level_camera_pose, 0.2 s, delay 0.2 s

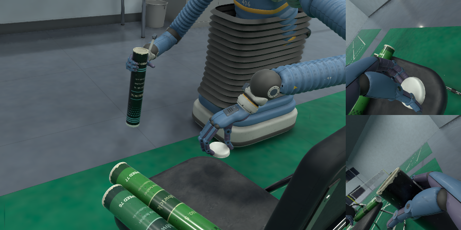R -87 582 1436, 38 -1 -92, -92 -4 -38, 60, tips 9 7 145, 22 84 141, 7 80 143, -9 85 138. L 184 598 853, 0 100 1, 97 0 24, 61, tips 15 -5 144, 24 -80 142, 5 -80 143, -10 -75 138. Camera 1080, 3 50 86, 100 -7 0
R478645609538499408408496462060t500500500i500500500m500500500r500500500 L546649463500600501597500524061t500500500i500500500m500500500r500500500

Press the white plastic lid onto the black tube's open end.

R478645609538499408408496462045t502518502i499483498m500496499r500496500 L553659444500600500597500524046t501489502i499508499m500503500
